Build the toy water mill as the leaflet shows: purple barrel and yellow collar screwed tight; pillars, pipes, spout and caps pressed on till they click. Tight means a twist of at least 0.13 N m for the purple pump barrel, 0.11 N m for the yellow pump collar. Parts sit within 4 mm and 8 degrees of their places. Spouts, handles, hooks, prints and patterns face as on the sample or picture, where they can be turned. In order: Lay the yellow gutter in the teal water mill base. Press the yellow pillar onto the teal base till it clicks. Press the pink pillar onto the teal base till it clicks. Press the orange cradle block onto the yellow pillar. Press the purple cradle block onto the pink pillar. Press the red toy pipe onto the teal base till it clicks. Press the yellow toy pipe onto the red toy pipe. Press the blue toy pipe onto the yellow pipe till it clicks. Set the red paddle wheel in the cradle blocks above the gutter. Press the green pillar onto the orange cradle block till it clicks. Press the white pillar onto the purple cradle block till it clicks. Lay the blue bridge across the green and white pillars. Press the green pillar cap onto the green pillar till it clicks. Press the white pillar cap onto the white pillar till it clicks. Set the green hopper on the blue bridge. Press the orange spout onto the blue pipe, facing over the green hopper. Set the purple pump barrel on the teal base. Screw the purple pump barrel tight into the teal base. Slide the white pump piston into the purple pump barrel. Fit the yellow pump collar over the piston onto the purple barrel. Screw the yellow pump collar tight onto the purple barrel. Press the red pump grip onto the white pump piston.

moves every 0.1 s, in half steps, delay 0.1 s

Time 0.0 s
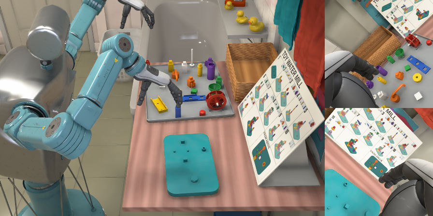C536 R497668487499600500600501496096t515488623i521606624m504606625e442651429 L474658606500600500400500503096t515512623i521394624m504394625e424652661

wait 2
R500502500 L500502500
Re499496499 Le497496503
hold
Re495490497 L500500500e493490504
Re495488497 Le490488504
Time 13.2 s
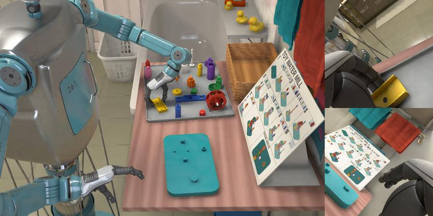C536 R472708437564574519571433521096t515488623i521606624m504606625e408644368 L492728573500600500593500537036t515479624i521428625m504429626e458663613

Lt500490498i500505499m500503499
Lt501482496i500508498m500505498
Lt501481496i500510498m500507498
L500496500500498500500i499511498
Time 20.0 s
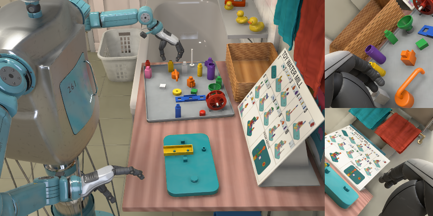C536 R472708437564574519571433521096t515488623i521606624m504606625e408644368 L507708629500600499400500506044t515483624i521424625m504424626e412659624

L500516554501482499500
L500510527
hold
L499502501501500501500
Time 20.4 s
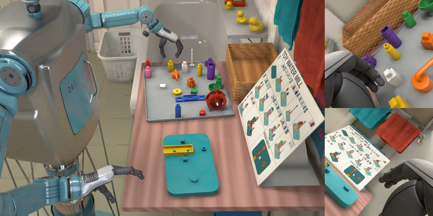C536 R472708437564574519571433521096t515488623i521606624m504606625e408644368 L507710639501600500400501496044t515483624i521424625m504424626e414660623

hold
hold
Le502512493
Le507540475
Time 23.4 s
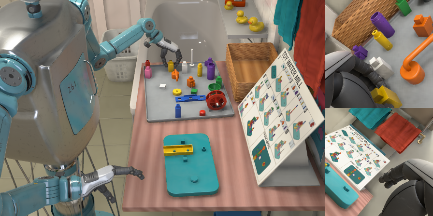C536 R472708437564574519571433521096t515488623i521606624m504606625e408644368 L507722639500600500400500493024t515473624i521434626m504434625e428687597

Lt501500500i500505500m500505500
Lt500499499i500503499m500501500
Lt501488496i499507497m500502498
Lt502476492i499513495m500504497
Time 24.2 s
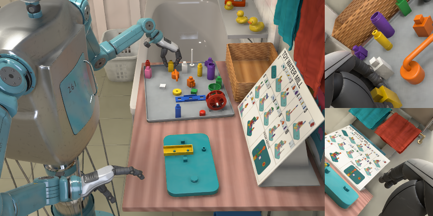C536 R472708437564574519571433521096t515488623i521606624m504606625e408644368 L507722639500600500400500493019t515470624i521437626m504436625e428687597

L492446473500510500500
L480442432500524500500
L472450399500534500500e467510481
L471464381499540501500e468512473
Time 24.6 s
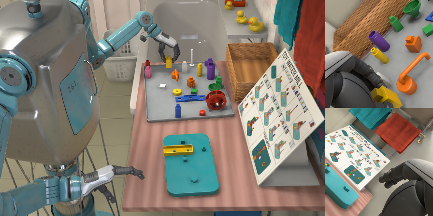C536 R472708437564574518571433521096t515488623i521606624m504606625e408644368 L505711630500600501400500504019t515471624i520437625m505436625e425686598

L474478373499542501500e470512473
L477486370499544501500e473512476
L483490367497546500500e483510478
L487492366497546500500e493508480
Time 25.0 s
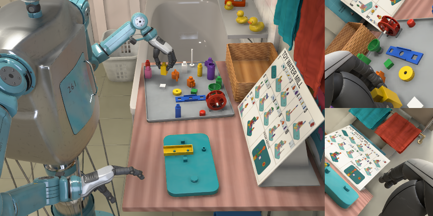C536 R472708437564574519571433521096t515488623i521606624m504606625e408644368 L500706604500600501406500534019t515471624i520437625m505436625e419689593

L493494366499546501500e504508483
L499496367499546501500e518510484
L506498366497546500500e531510483
L509500366497548500500e543510483
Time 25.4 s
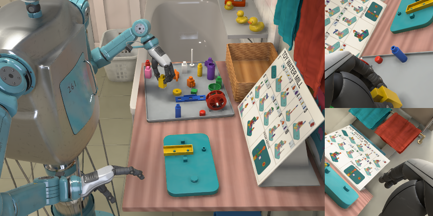C536 R472708437564574518571433521096t515488623i521606624m504606625e408644368 L498705576500600501422499563019t515471624i520437625m505436625e419691589

L516500368497548500500e556508479
L521502368500546500500e568508471
L527504368500546500500e577506463
L531506370497546500500e583504455
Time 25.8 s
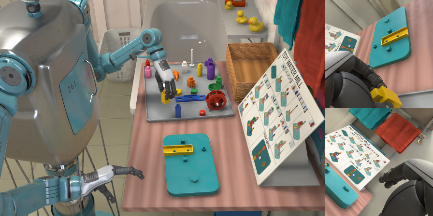C536 R472708437564574518571433521096t515488623i521606624m504606625e408643368 L502706548500600501447499585019t515471624i520437625m505436625e430692584

L537510373497544500500e585498448
L542514373497544500500e585492440
L543516383499540499500e581484441
L540520397499536499500e576476462
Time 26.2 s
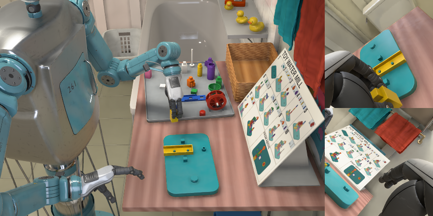C536 R472708437564574518571433521096t515488623i521606624m504606625e408644368 L510708522500600500477500597019t515471624i520437625m505436625e448692574

L534524421499528499500e560478474
L524528449499518499500e539484484
L514522471497508500500e519492494
hold
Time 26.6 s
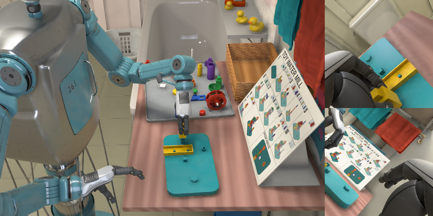C536 R472708437564574518571433521096t515488623i521606624m504606625e408644368 L516713507500600500495500600019t515471624i520437625m505436625e461687567

L501504499500500500500
hold
L500500500
hold
L497504500499498499500
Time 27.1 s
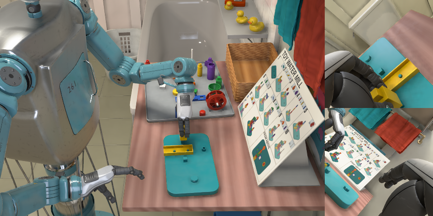C536 R472708437564574519571433521096t515488623i521606624m504606625e408644368 L516714507500600500495500600019t515471624i520437625m505436625e462687567

L496508501
L496508501
L499506501
L500506500
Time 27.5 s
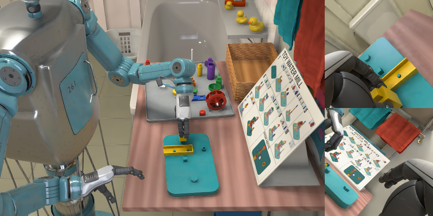C536 R472708437564574518571433521096t515488623i521606624m504606625e408644368 L515715507501600500494500600019t515471624i520437625m505436625e460688567

L500506500
L500504500
hold
hold
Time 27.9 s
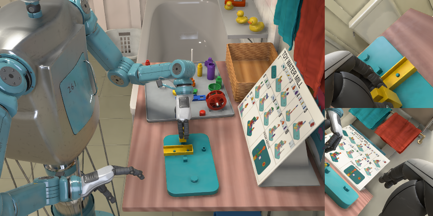C536 R472708437564574519571433521096t515488623i521606624m504606625e408644368 L515716507500600500494500600019t515471624i520437625m505436625e460688568

L500508500
L500516500m500508496
L500522500501498501500
L500524500
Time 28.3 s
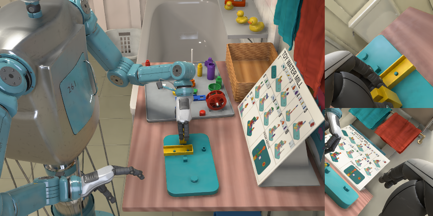C536 R472708437564574519571433521096t515488623i521606624m504606625e408644368 L516718507500600500494500600019t515471624i520437625m504436625e460688568

L499528501503500503500
L497536503
L500536503
L498532504
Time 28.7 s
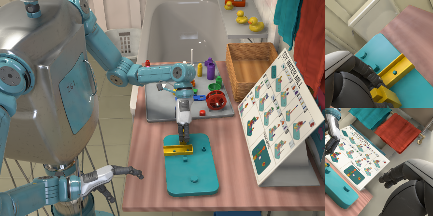C536 R472708437564574519571433521096t515488623i521606624m504606625e408644368 L516720507500600500493500600019t515471624i520438625m504438623e460688567

L498516504
L500502503500500500500
L500500503
hold
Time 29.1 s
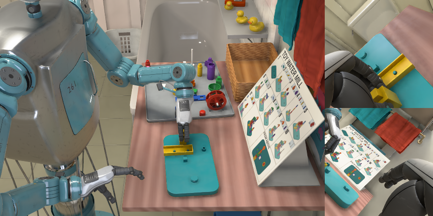C536 R472708437564574519571433521096t515488623i521606624m504606625e408644368 L516719507500600500494500600019t515471624i520438625m504437624e460688567

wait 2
Lt501486496i500509497m500504499
Lt499500500i500501500m500501500
L500500500t500501500i500499500m500499500
Lt500502500i500499500m500498500
L501498501t500502500i500498500m500498500
L499494501t500502500i500498500m500497500
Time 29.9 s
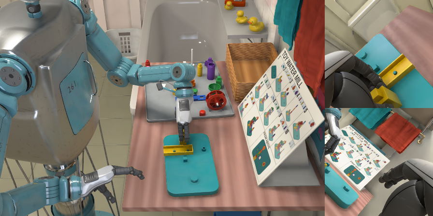C536 R472708437564574518571433521096t515488623i521606624m504606625e408644368 L516719507500600500494500600024t515474624i520435625m504434625e459688568

L499474501t500504500i500494500m500495500
L498452507500498500500
L491438538500490500500
L480438574500480500500m500499501
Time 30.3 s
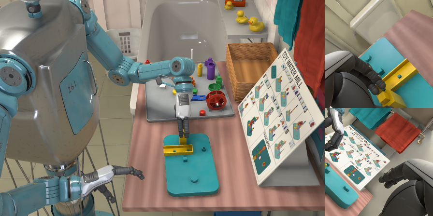C536 R472708437564574519571433521096t515488623i521606624m504606625e408644368 L515712508500600500492500600032t515477624i520430625m504430625e460688568

L470456605500472500500i501500500e450508564
L465480623499466501500e430510571
L463496630500464503500e417506575
L463500630501464501500e411498572
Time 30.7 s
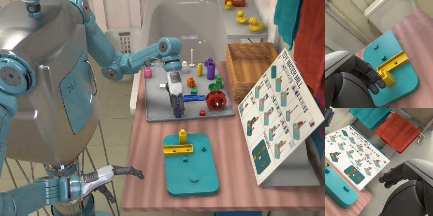C536 R472708437564574519571433521096t515488623i521606624m504606625e408644368 L509704531500600499471501596033t514478624i521429625m504429626e451689581

L463502630501464501500e406492563
L463506630501464501500e405490553
L463508630501464501500e407488540
L463508630503464500500e412486528
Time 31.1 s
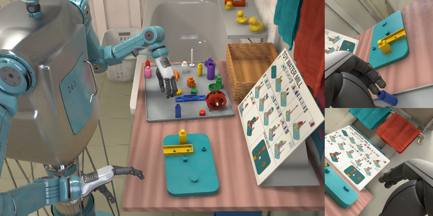C536 R472708437564574519571433521096t515488623i521606624m504606625e408644368 L500705561500600499444501583033t514478624i521429625m504429626e427687596

L463508630501464499500e418484517
L463510630500464500500e427484509
L465512628501464501500e439484504
L465512628501464501500e450486502
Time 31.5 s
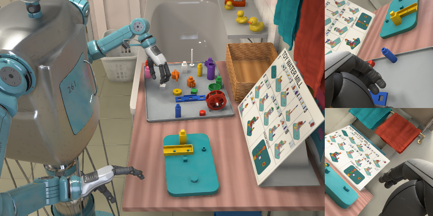C536 R472708437564574519571433521096t515488623i521606624m504606625e408644368 L493706585501600499427501568033t514478624i521429625m504429626e414685598

L463512630501464501500e459488502
L465512628501466501500e470488505
L468512617501468501500
L472512600500472500500
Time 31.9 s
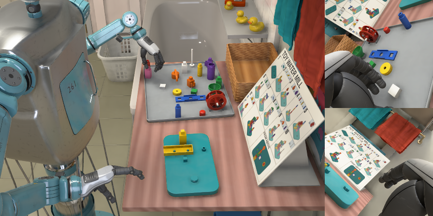C536 R472708437564574519571433521096t515488623i521606624m504606625e408644368 L486708612500600499412500548033t514478624i521429625m504429626e405682599

L479510575501478499500
L487506552503486500500
L491502526501492501500
L497500508
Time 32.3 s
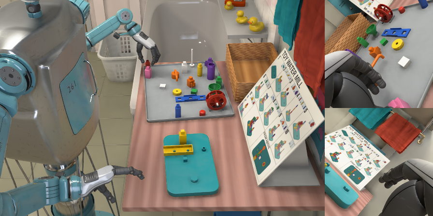C536 R472708437564574519571433521096t515488623i521606624m504606625e408643368 L481710627500600500406500535033t514478624i521429625m504429626e403680601

hold
hold
L501518499
L501536499500498500500
L501546499
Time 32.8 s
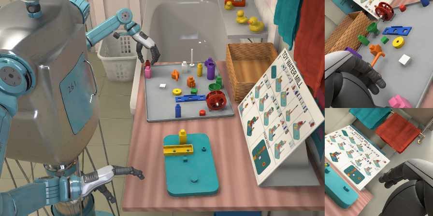C536 R472708437564574519571433521096t515488623i521606624m504606625e408643368 L481711627500600500406500534033t514478624i521429625m504429626e403680600

L500546500
L500538500
L500528500
L500516500
